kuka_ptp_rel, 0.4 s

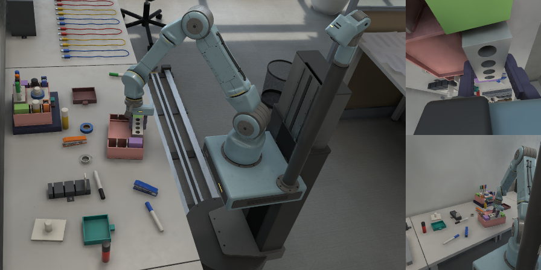R joints 45 38 19 116 -1 40 54, 464 -176 90, 5 30 -95, -98 19 0, 41. Torso joints 476. Base. Camera 774 1123 1313, -32 -67 -67, -94 28 16

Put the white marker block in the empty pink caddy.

PTP_REL {A1 -0.19, A2 0.86, A3 -0.21, A4 -0.07, A5 0.20, A6 -0.87, A7 0.07}
GRIP(31.2)
